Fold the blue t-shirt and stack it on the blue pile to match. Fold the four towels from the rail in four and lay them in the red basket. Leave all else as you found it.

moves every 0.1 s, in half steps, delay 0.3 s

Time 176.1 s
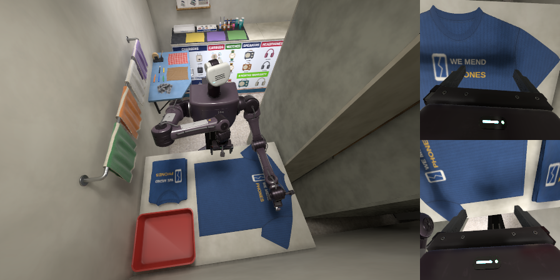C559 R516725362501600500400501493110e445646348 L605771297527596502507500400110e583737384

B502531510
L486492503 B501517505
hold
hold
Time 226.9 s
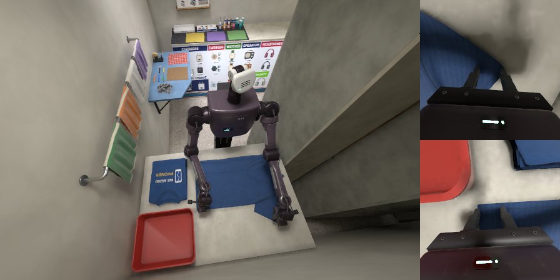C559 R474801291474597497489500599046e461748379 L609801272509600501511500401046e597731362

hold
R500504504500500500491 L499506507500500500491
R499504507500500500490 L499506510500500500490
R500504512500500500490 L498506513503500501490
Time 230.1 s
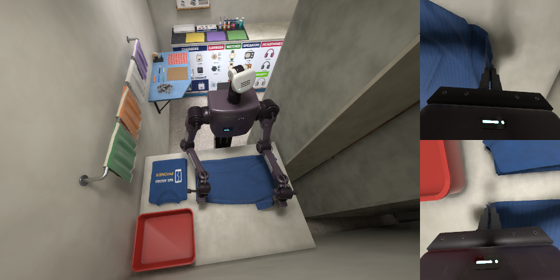C559 R473791301476596485488513598004e452748392 L607778296510599495511493401003e593747387

R498488522493500499500 L495478572497500499500
R498490522491500500500 L494484575497500499500
R498492522490500499500 L492488576496500500500
R497494523492500498500 L492494576
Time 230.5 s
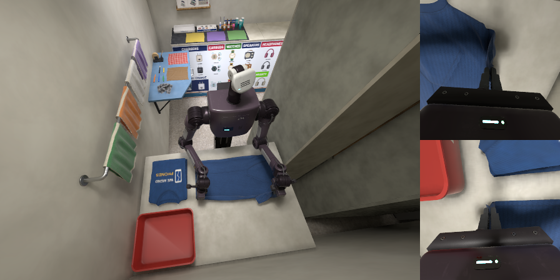C559 R472789304477595479488519597004e448747398 L605772309509599492511491401003e589751398

R497496523493500499500 L492500576497500499500
R498500522491500500500 L493504573497498499500
R500502521490500499500 L493510573497498499500e479488581
R500504521492500498500 L494516570496500500500e478482583
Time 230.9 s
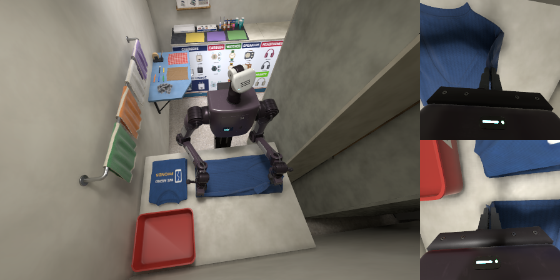C559 R472787309477594473489525596004e444746404 L604769325510599489511488401003e585752414

R497504520493500499500 L493518568e485476587
R499506519493500499500 L494522563497500499500e490468584
R501506518493500499500 L494526559497500499500e493464582
R500508516493500499500 L497530555497500499500e497462575
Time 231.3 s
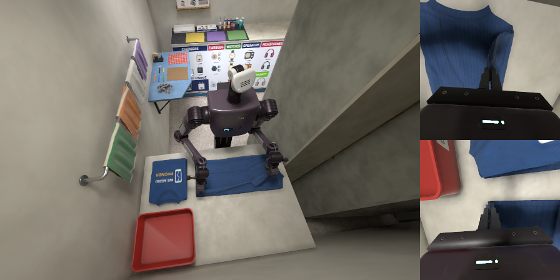C559 R472787314478592466489532594004e440743410 L602771343510599486511485402003e581750433

R499510514 L496532550e502462568
R499510514 L496532546e507462558
R500510512 L498532540e512464550
R499512510 L497534536e517468543
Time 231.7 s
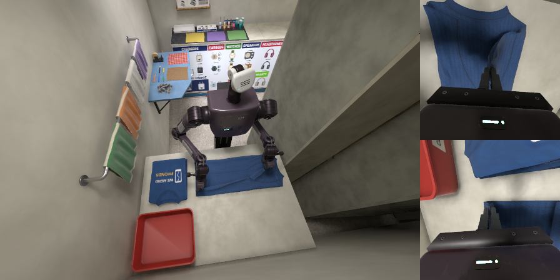C559 R471789318479590461489537592004e436740414 L601777356511598484511483402003e580742451

R499512510 L497534531e525472536
R500508509 L497532527e529474532
R500508509 L498530524
R499510507 L497528520
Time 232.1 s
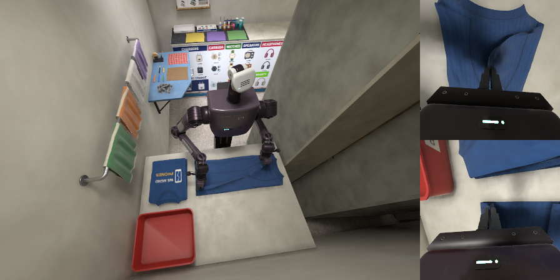C559 R471792320479590461489538592004e435739416 L600784365511598484511483402003e583734463

R501508506 L500526516
R500504504
L500504504
hold
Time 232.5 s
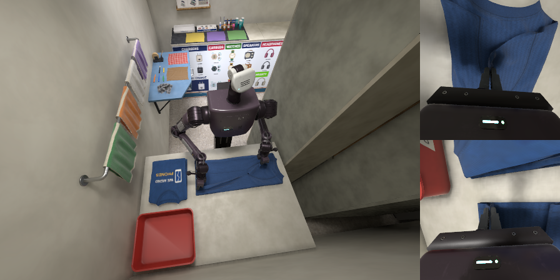C559 R471794321479590461489538592004e435739417 L599791370511598484511483402003e591729468

hold
hold
hold
L501498502
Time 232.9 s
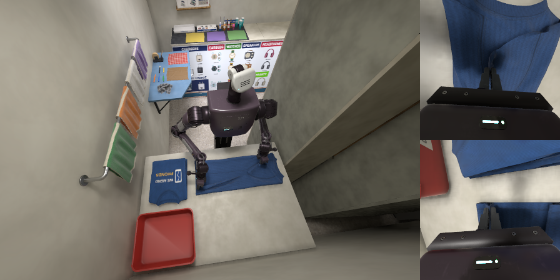C559 R471795322479590461489538592004e435738417 L599793371511598484511483402003e594727469

L501496502
hold
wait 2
R500500509500500500518 L499502510503500501519
R500502516500500500540 L498504517507500501540
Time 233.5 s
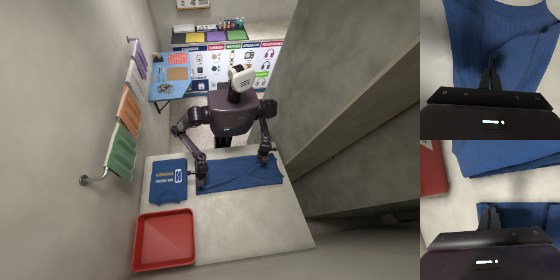C559 R471795322479590461489538592004e435738417 L599793371511598484511483402003e593727469

R498502517503500501540 L498502517508500502540
R497498515503500501540 L497498515505500502540
R497498515503500501536 L497498515507500501540
R500498516505500502500 L500498516507500501536
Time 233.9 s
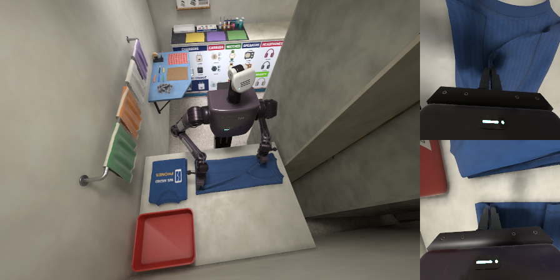C559 R471795323479590461489537592004e434738418 L599793372510598486511485402003e592727469

R499494519507500501500 L501494518510500501500
R498490522507500501500 L499490519512500500500
R498488524508502502500 L497490520512500500500
R498488524510500501500 L497490520511500503500
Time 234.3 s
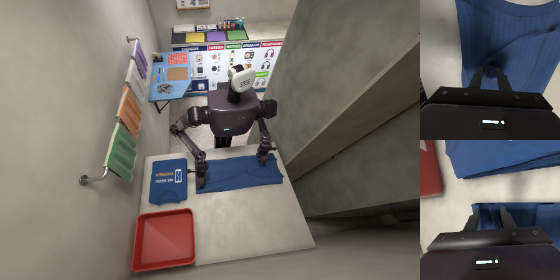C559 R470795327478591464489534593047e433737419 L599793376509599492511491401039e586728469

R497488523510500501500 L497490520511500503500
R498486524510500501500 L499488519512500500500
R503466514507500501500 L500480512512500500500
R509444504504500500500e488496484 L502472503507500501500
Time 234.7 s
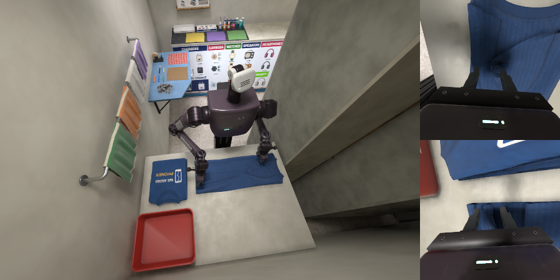C559 R470793331477593470489528595047e431735419 L598791380508600501511500401047e580729468

R511436499505500502500e489498476 L502470499507500501500
R512440500e494502473 L501472497507500501500
R507464501e497502483 L500482500
R503488501
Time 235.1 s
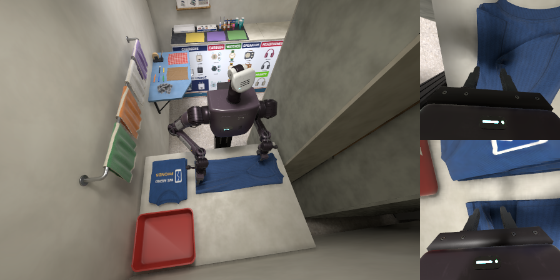C559 R470785334477594475489523597047e429734418 L598787383508599508511507401047e576730466

hold
hold
hold
R501492502e502492499 L501492502e494492497
